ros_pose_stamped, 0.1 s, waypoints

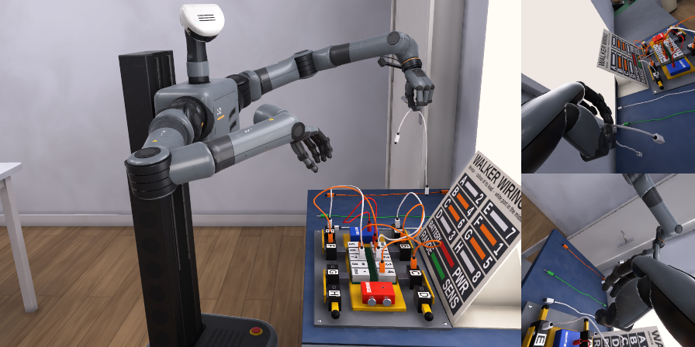R 408 -77 243, 44 20 -88, 16 94 29, 31, tips 17 23 124, 26 70 124, 6 70 124, -15 70 121. L 677 279 320, 0 0 -100, -53 85 0, 0, tips 18 -39 108, 24 -50 109, 6 -45 63, -14 -43 56. Base. Camera 609 -1358 623, -26 92 -30, 97 26 -5
right_pose: {position: {x: 0.4081, y: -0.0772, z: 0.2434}, orientation: {x: 0.112, y: 0.962, z: 0.127, w: 0.214}}
right_gripper: {position: 0.0306}
right_thumb: {thumb_x: 0.0167, thumb_y: 0.0229, thumb_z: 0.1239}
right_index: {index_x: 0.0256, index_y: 0.0702, index_z: 0.1244}
right_middle: {middle_x: 0.0056, middle_y: 0.0700, middle_z: 0.1244}
right_ring: {ring_x: -0.0147, ring_y: 0.0704, ring_z: 0.1211}
left_pose: {position: {x: 0.6771, y: 0.2791, z: 0.3204}, orientation: {x: 0.275, y: -0.962, z: 0.001, w: 0.001}}
left_gripper: {position: 0.0000}
left_thumb: {thumb_x: 0.0178, thumb_y: -0.0385, thumb_z: 0.1081}
left_index: {index_x: 0.0242, index_y: -0.0502, index_z: 0.1093}
left_middle: {middle_x: 0.0056, middle_y: -0.0448, middle_z: 0.0634}
left_ring: {ring_x: -0.0136, ring_y: -0.0429, ring_z: 0.0562}
base: {forward: 0.0000, left: 0.0000, turn_left: 0.000}

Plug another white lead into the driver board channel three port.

right_pose: {position: {x: 0.4167, y: -0.0708, z: 0.2634}, orientation: {x: 0.079, y: 0.963, z: 0.079, w: 0.247}}
right_thumb: {thumb_x: 0.0167, thumb_y: 0.0221, thumb_z: 0.1238}
right_index: {index_x: 0.0261, index_y: 0.0704, index_z: 0.1244}
right_middle: {middle_x: 0.0056, middle_y: 0.0702, middle_z: 0.1242}
right_ring: {ring_x: -0.0152, ring_y: 0.0706, ring_z: 0.1210}
left_pose: {position: {x: 0.6629, y: 0.2546, z: 0.3804}, orientation: {x: 0.267, y: -0.964, z: -0.001, w: 0.001}}
left_gripper: {position: 0.0003}
left_thumb: {thumb_x: 0.0189, thumb_y: -0.0496, thumb_z: 0.1022}
left_index: {index_x: 0.0232, index_y: -0.0395, index_z: 0.1019}
left_middle: {middle_x: 0.0056, middle_y: -0.0438, middle_z: 0.0646}
left_ring: {ring_x: -0.0132, ring_y: -0.0413, ring_z: 0.0575}
base: {forward: 0.0000, left: 0.0000, turn_left: -0.001}
